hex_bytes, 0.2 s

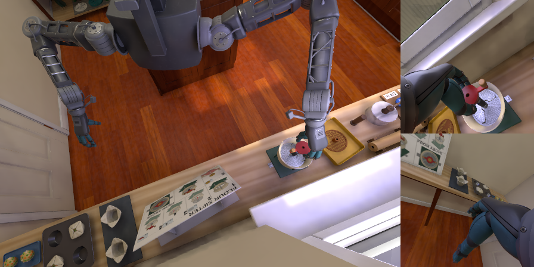R -598 802 321, 0 100 0, -4 0 -100, 96, tips 15 -12 123, 21 106 124, 4 106 125, -13 107 122. L 348 745 209, 0 100 1, -35 -1 94, 48, tips 15 -15 124, 24 -77 125, 7 -78 125, -10 -42 56. Base. Camera 943, -9 93 36, 100 9 0

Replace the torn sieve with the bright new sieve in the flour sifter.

8008008008008008000008008008008008008008008008008008008008007FF84F7FF8027AAA77800800800800800800800800800800800800800800800
